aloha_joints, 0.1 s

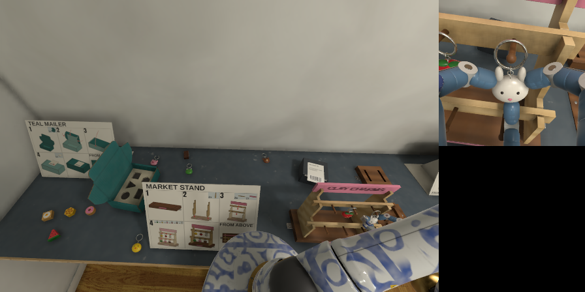R joints 69 53 -25 118 91 91 -54, 287 -370 946, 94 6 -33, -8 -92 -39, 31, tips 0 -25 132, 20 10 132, -20 11 132. Torso joints 584. Base. Head 2 48. Camera 19 154 1607, 67 2 -74, 4 -100 0
[1.213, 0.929, -0.440, 2.059, 1.590, 1.582, -0.935, 0.22, 0.000, -0.025, 0.132, 0.020, 0.010, 0.132, -0.020, 0.011, 0.132, 0.584, 0.000, 0.000, 0.000, 0.035, 0.839]

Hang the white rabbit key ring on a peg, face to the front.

[1.204, 0.934, -0.430, 2.056, 1.607, 1.570, -0.935, 0.19, 0.000, -0.024, 0.131, 0.018, 0.009, 0.132, -0.019, 0.011, 0.132, 0.584, 0.000, 0.000, 0.000, 0.035, 0.839]
